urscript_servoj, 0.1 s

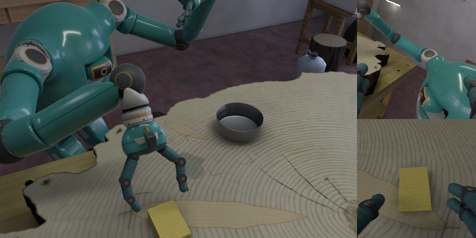R joints 75 78 -24 97 -129 104 -25, 591 -480 1066, 45 -44 -78, -70 -72 0, 87, tips 0 -53 145, 12 51 147, -12 51 147. L joints 67 42 11 108 -42 89 -98, 357 122 1212, -40 -91 -7, -87 36 34, 126, tips 0 75 145, 12 -74 147, -12 -74 147. Torso joints 420. Camera 769 -841 1583, -28 73 -63, 93 36 0
servoj([1.3169, 1.3696, -0.4228, 1.6859, -2.2466, 1.8104, -0.4283]) # right
rq_move(79) # right
set_thumb([0.000, -0.053, 0.145]) # right
set_index([0.012, 0.051, 0.147]) # right
set_middle([-0.012, 0.051, 0.147]) # right
servoj([1.1627, 0.7373, 0.1936, 1.8914, -0.7372, 1.5476, -1.7088]) # left
rq_move(0) # left
set_thumb([0.000, 0.075, 0.145]) # left
set_index([0.012, -0.074, 0.147]) # left
set_middle([-0.012, -0.074, 0.147]) # left
set_torso([0.420])

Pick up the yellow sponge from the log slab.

servoj([1.3081, 1.3649, -0.4282, 1.6691, -2.2564, 1.7878, -0.4354]) # right
rq_move(88) # right
set_thumb([0.000, -0.048, 0.145]) # right
set_index([0.012, 0.050, 0.147]) # right
set_middle([-0.012, 0.050, 0.147]) # right
